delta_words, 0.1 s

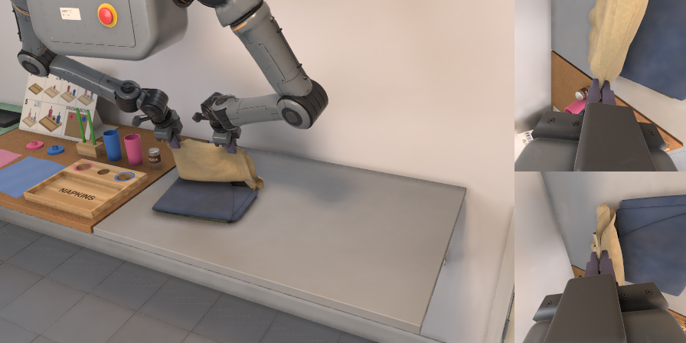R -111 708 1517, 15 86 50, -24 52 -82, 7. L -298 708 1572, 14 86 49, -24 51 -82, 7. Base. Camera 887, -2 46 89, 100 4 0

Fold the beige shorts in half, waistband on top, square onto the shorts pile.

R right 0 tipaway 0 close 2 L near 1 tipaway 0 close 2
